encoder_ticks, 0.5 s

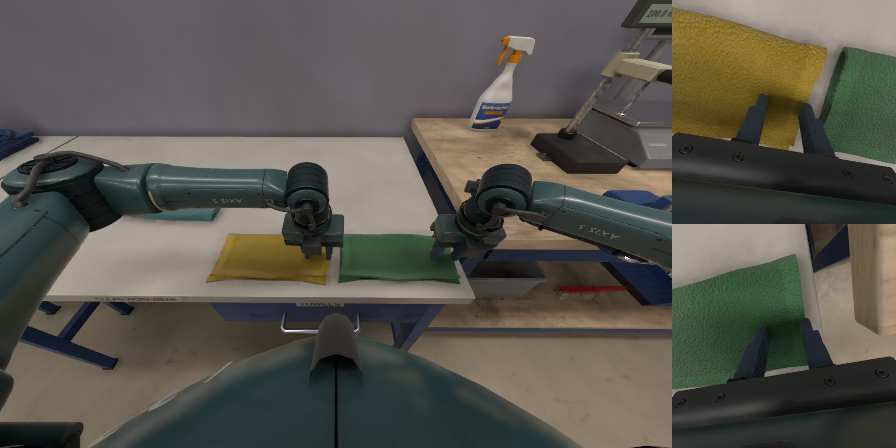R joints 71 62 -77 123 -109 86 62, 410 -243 849, 18 0 -98, -4 -100 -1, 37. L joints 85 25 -93 110 -106 85 84, 415 40 847, 17 -1 -99, -5 -100 0, 37. Torso joints 326. Base. Head 0 46. Camera 110 0 1255, 70 0 -72, 0 -100 0
2854,2752,1167,3445,812,3025,2755,37,3013,2327,985,3302,842,3017,3004,37,326,0,0,2048,2048,2569

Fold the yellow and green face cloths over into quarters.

2845,2750,1163,3443,801,3018,2762,37,3006,2329,979,3303,833,3011,3006,37,326,0,0,2048,2047,2569
